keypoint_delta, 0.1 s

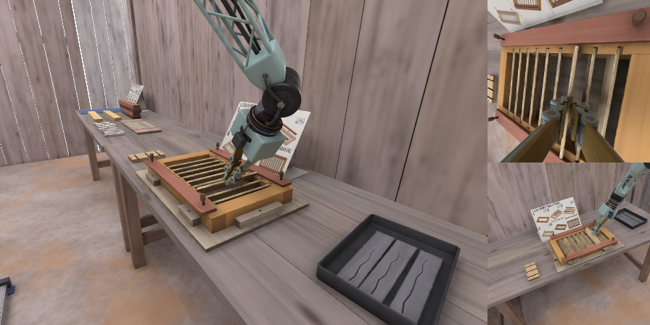R -33 314 722, -35 82 46, 50 58 -65, 6. Camera 388, 1 34 94, 100 -3 0

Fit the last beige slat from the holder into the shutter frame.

R493514508503504496497497503
